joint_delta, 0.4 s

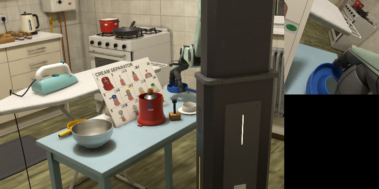R joints 9 28 58 11 -51 -18, 760 -64 80, 1 0 -100, 100 8 1, 115, tips 19 -15 146, 27 127 148, 5 124 150, -16 120 145. Torso joints 730. Base. Camera -1189 544 723, 93 -19 -32, -22 -98 -5

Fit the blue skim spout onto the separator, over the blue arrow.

R480407721434377608491t500516504i500490503m501494501r500500500 B500500500
